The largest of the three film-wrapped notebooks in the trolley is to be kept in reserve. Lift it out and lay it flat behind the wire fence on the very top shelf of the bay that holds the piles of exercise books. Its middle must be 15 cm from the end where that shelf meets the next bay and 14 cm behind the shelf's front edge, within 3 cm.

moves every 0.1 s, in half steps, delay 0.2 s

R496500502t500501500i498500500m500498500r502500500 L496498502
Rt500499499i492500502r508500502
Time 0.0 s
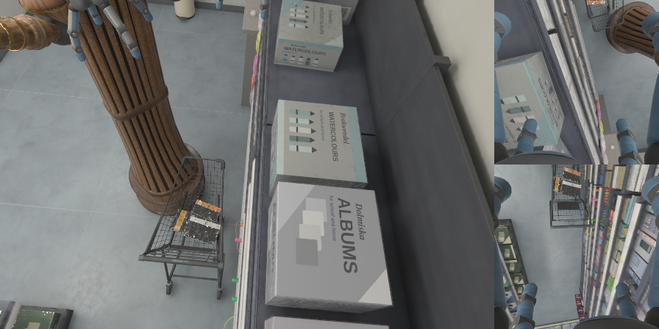C560 R416644434518598499566487426195t500390679i609500679m500609679r391500679e321629401 L511653502502599485409496460195t500610679i610500679m500390679r390500679e527631604

R496498502t500500499i484500505m500497500r516500505
Rt500501499i484500504m500497500r516500504
Rt500502500i484500503m500496500r516500503
Rt500504500i486500502m500496500r516500502
Rt500505501i488500501m500495500r516500502
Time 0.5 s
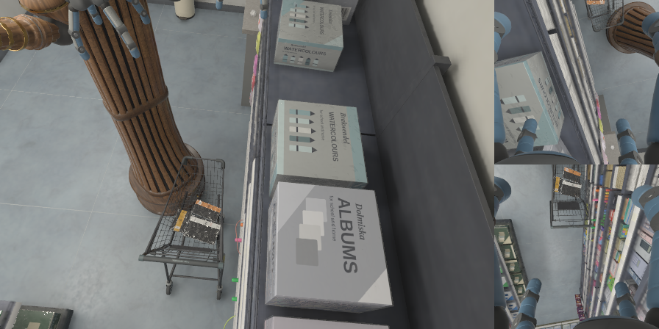C560 R416644434518598499566488426195t500390678i599500682m500606679r401500682e321629401 L511653502502599485409496460195t500610679i610500679m500390679r390500679e527631604

Rt500506501i490500500m500495500r516500501
Rt500507501i492500500m500494501r516500501
Rt500507500i493500499m500494500r516500499
Rt500508500i494500499m500495500r516500499
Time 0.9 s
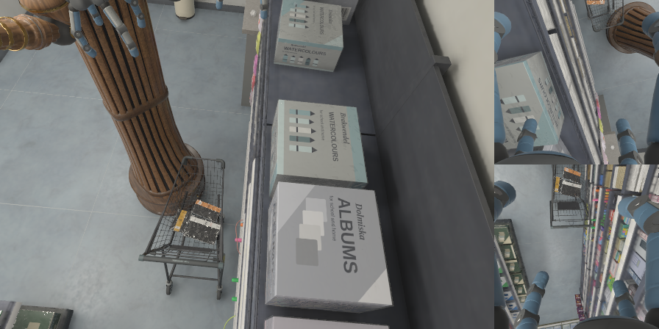C560 R416644434518598499566488426183t500397679i580500684m500599679r424500685e321629401 L511653502502599485409496460195t500610679i610500679m500390679r390500679e527631604

Rt500509500i495500499m500495500r516500499
Rt500508500i495500499m500495500r516500498
Ri495500499r515500497
Ri495500498m500496499r515500496
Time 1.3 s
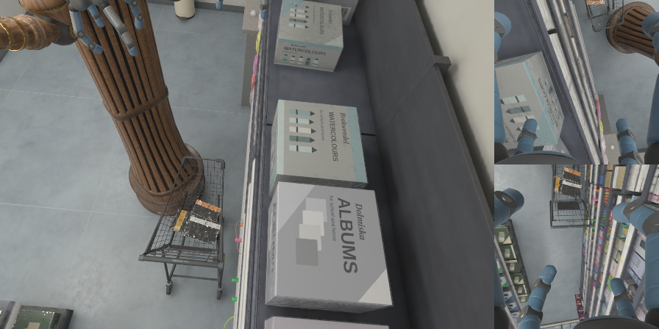C560 R416644434518598499566488426166t500407679i572500683m500593680r443500684e321629401 L511653502502599485409496460195t500610679i610500679m500390679r390500679e527631604

Rt500501500i495500499r515500496
R494498504i496500498r515500495
Ri496500498r514500495
Ri496500498r514500494
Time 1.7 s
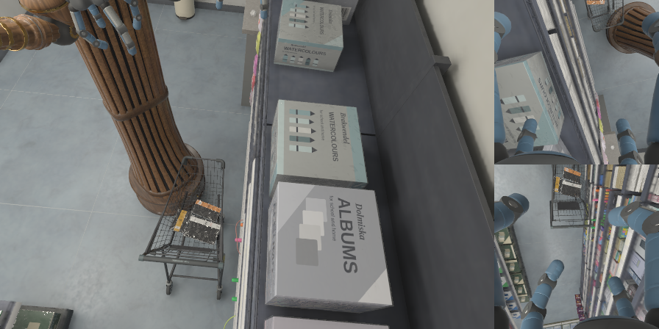C560 R416644434518598499566488426156t500412679i566500682m500588679r460500681e321629401 L511653502502599485409496460195t500610679i610500679m500390679r390500679e527631604

Ri497500498r514500493
Ri498500499r513500493
R496502502r513500492
R500522500500502498500r512500492 L494500508500500498500
